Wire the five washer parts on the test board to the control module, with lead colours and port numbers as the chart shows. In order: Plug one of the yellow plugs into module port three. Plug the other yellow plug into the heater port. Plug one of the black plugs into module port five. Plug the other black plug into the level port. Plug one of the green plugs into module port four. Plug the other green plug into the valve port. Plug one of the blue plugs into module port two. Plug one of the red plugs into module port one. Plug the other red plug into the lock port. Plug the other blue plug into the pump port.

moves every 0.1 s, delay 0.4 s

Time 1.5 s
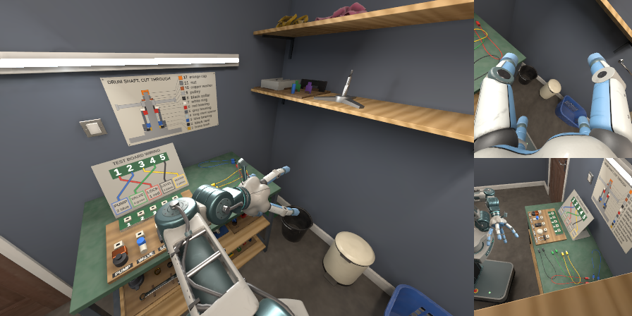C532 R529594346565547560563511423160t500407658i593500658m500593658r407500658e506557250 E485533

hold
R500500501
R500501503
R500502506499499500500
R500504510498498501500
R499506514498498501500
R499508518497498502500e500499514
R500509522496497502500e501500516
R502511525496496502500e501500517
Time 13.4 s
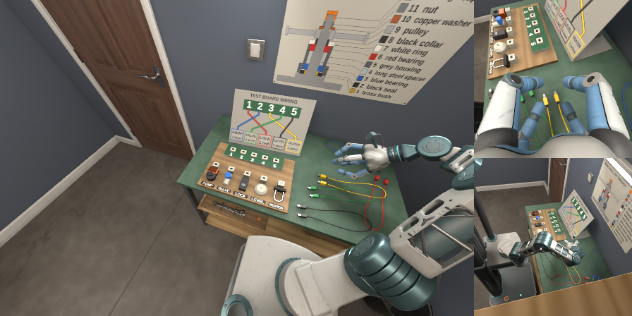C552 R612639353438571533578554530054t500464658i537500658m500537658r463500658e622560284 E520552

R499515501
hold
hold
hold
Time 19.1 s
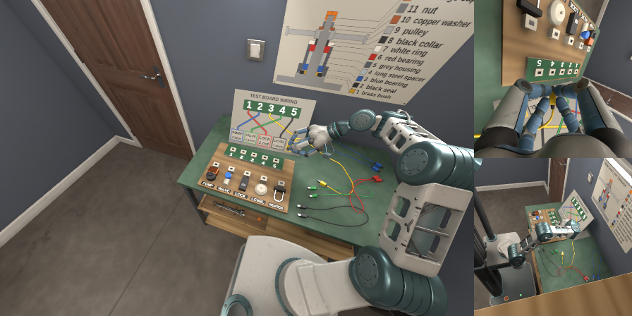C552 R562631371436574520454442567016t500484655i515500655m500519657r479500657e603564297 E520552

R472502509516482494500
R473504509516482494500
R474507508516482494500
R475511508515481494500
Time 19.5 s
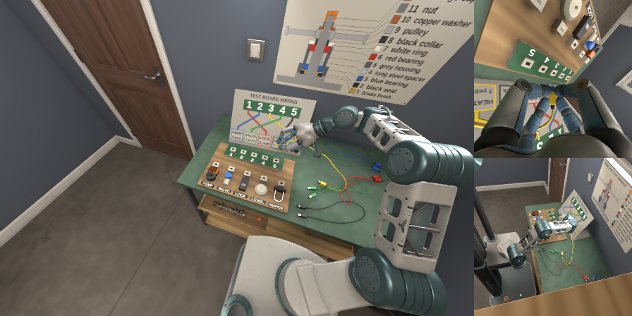C552 R550631375436575520434434536016t500484655i515500655m500519657r479500657e597565300 E520552

R477514507515481494500
R479517507516482494500
R483519505515483495500e491516506
R486519504513484496500
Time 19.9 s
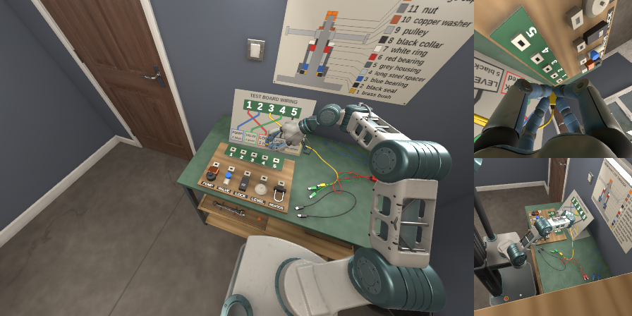C552 R538633379437575520423436500016t500484655i515500655m500519657r479500657e591568303 E520552

R489520504509489497500
R490519503505495498500
R494511501
R499504500
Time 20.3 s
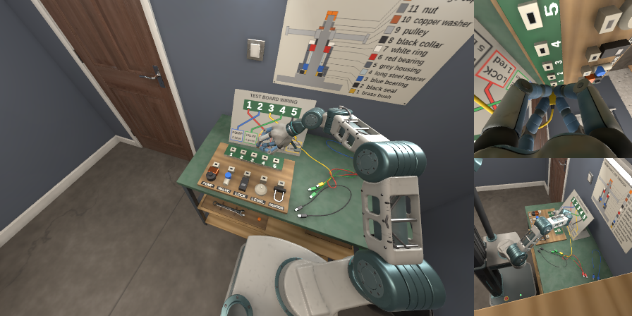C552 R529640382438576519423447465016t500484655i515500655m500519657r479500657e587573307 E520552

R501500500500500500500
hold
hold
hold
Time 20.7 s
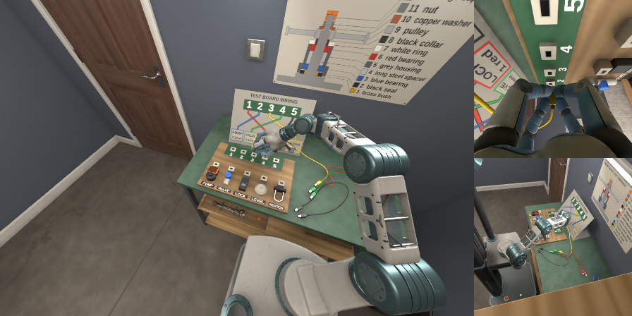C552 R525647383439577519426453452016t500484655i515500655m500519657r479500657e584577308 E520552

hold
hold
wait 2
R501507502501500499500
R503513503
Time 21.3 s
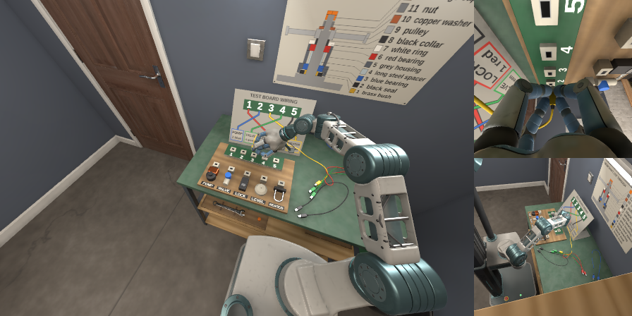C552 R525647383439577519426453452016t500484655i515500655m500519657r479500657e584577308 E520552

R503515502501500499500
R502513501
R501509500501501500500
R501506500
R501504499
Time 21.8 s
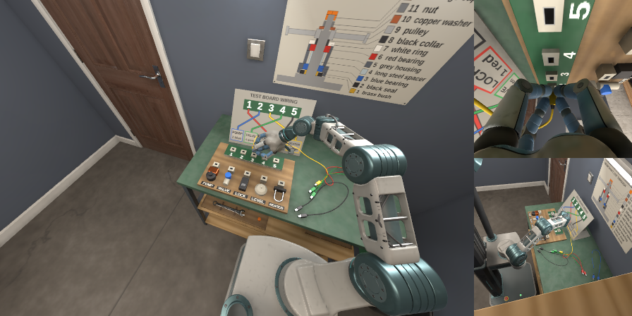C552 R526652384440577520425454452016t500484655i515500655m500519657r479500657e584579309 E520552

R500504500
R500505500
R501504500
R501503499
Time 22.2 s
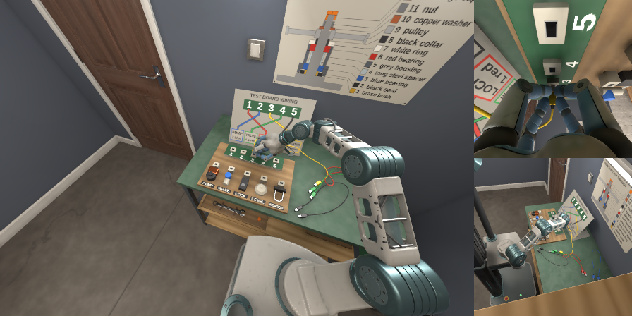C552 R526654384440577521425455452016t500484655i515500655m500519657r479500657e584580309 E520552

hold
hold
hold
hold
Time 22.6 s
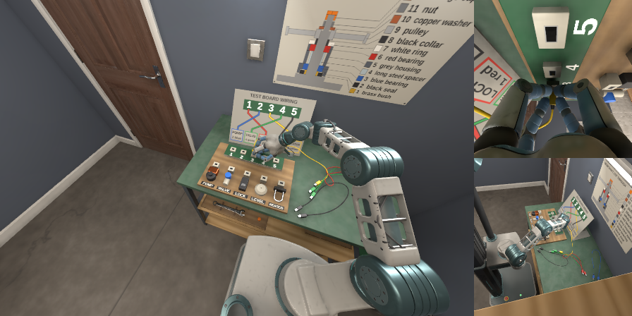C552 R527656384439577522425455452016t500484655i515500655m500519657r479500657e584580309 E520552

R500501500497499493500t500505498i493500497m500487494r514500494
R500500500495499486500t500511494i483500490m500477487r524500487
R498501500494500483500t500516491i476500485m500469481r531500481
R499502500494501484500m500469481r531500481
R500504500495500487500m500470481
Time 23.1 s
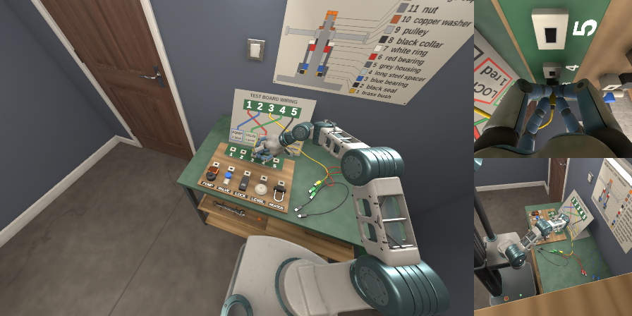C552 R527656384439577522425455452016t500484655i515500655m500519657r479500657e584580309 E520552

R502504499496500490500i483500489r530500482
R503505499498501493500t500505497i491500494m500479487r522500487
Rt500493502i506500502m500495496r506500496
Rt500485505i517500506m500507501r495500501
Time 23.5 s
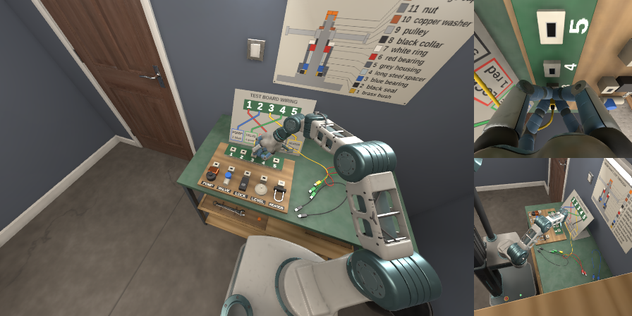C552 R527656384456589515417467454008t500490652i508500651m500518656r481500656e578577311 E520552

Rt500485504i517500505m500509501r493500501
Rt500490503i513500504m500509501r493500501
Rt500496501m500506501r494500501
R499500500m500501501r496500501
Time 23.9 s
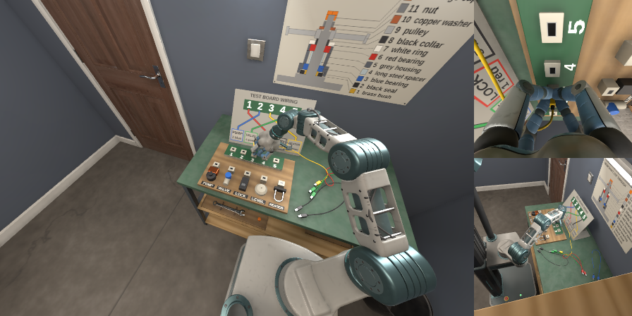C552 R527656384464592514415473455011t500489653i509500652m500518656r480500656e575576312 E520552

hold
R499499500m500498500
R499497500499499499500
R497493502497499493500
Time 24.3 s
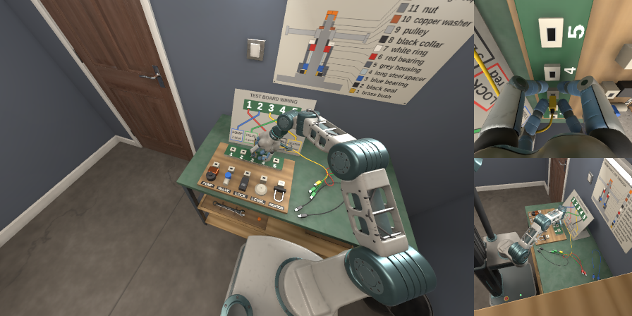C552 R527657383465593513414474455034t500474657i525500657m500528657r473500657e575577312 E520552

R493490504495500487500t500506500i495500501m500493500r506500500
R490488504494500484500t500512500i489500500m500488500r513500500
R490486504494499482500t500512500i489500500m500488500r513500500e469505516
R491486504494499482500t500502499i496500498m500496498r504500498
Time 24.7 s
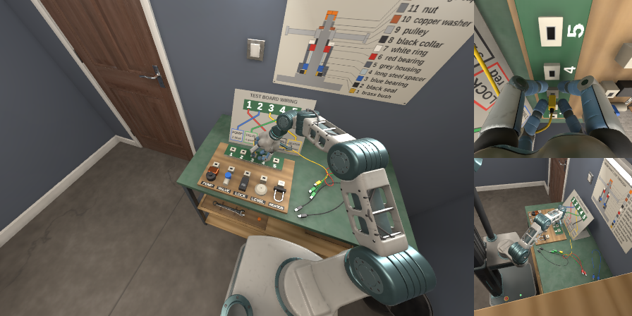C552 R527657383466593512414474455034t500474657i525500657m500527658r472500658e574577312 E520552

R490488503495500485500t500508496i486500494m500483492r516500492
R493493502497500491500t500506497i490500496m500489495r510500495
R497498500t500507498i490500497m500490496r509500496
R500499500i495500498m500493497
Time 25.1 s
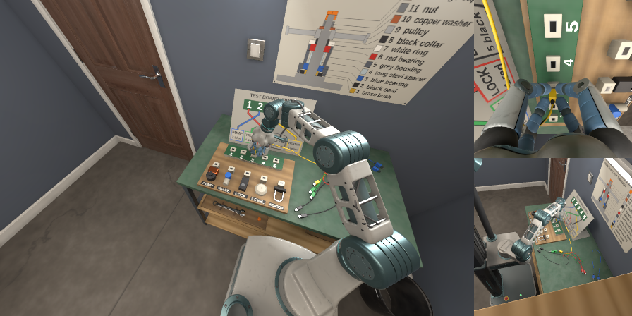C552 R525652384486599504411489456017t500484658i518500658m500520659r479500659e565577318 E520552

R499501500t500498501i501500501m500499500r501500500
R499503500t500501499i497500498m500495498r505500498
R500506499t500500502i501500502m500503502r496500502
R500508499t500503499i496500498m500495498r505500498
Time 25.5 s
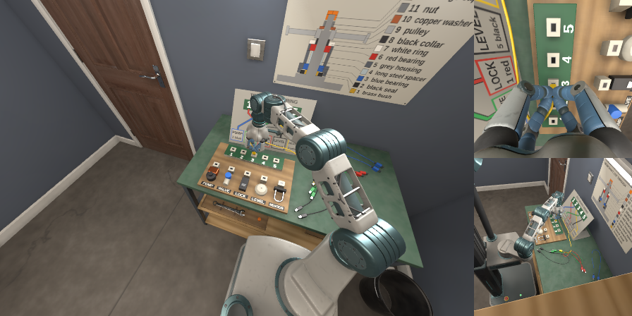C552 R523649385500600499410499456005t500488655i511500655m500512656r487500656e556579322 E520552

R500511500
R500512500t500504498i494500497m500493497r507500498
R501514500i494500497
R501514500t500504498i493500497m500492497r507500497
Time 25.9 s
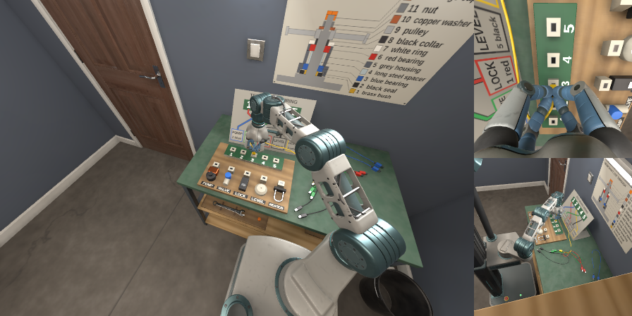C552 R523650385500600500410500456006t500488656i511500656m500512656r486500656e556579322 E520552

Rr508500497
R501510500t500497499i500500499m500499499r501500499
R501506500t500486501i514500501m500513501r488500501
R501504500t500478502i522500502m500522502r480500502
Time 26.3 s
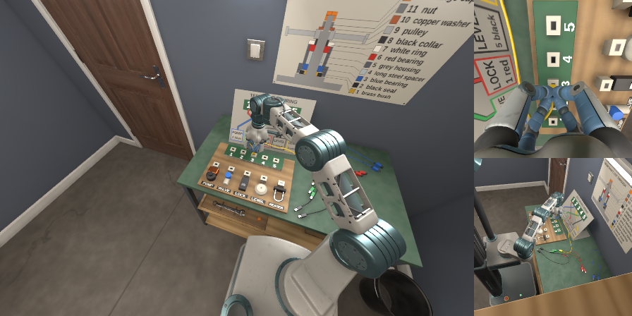C552 R522651386499600501410500456004t500489656i511500656m500512655r487500656e556579322 E520552

R500501500t500480502i522500502m500523503r478500502
R500498500m500517502r481500501
R500496500m500507500r485500500
R500496500r489500500
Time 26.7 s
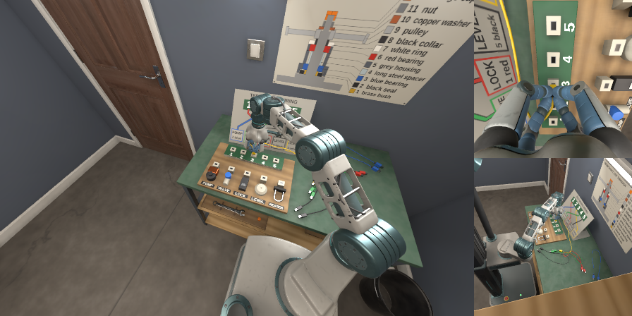C552 R522651385500600500410500456009t500485656i513500656m500513655r485500656e556579322 E520552

R499496501r491500501
R499497501m500499500r494500501
hold
Rr497500501
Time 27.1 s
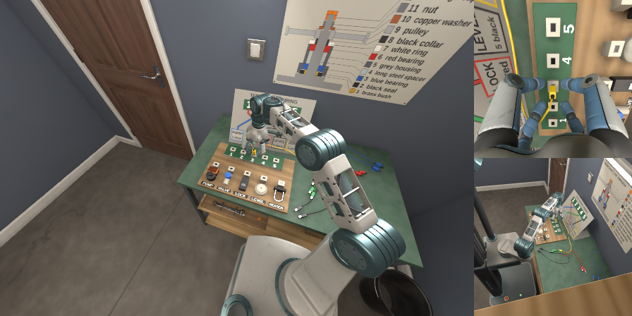C552 R523650385500600499410500456051t500465658i534500658m500535658r466500657e556579322 E520552

Rr498500501
Rr499500501
Rr499500501
Rr499500501
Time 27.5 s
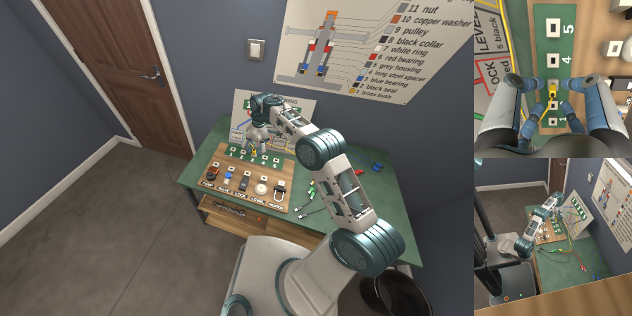C552 R523649385500600499410500456051t500465658i534500658m500535657r461500657e556579322 E520552

Rr500500501
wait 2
Rr499500500
Rr499500500
hold
Rr499500500
hold
Rr499500500
Rr499500500
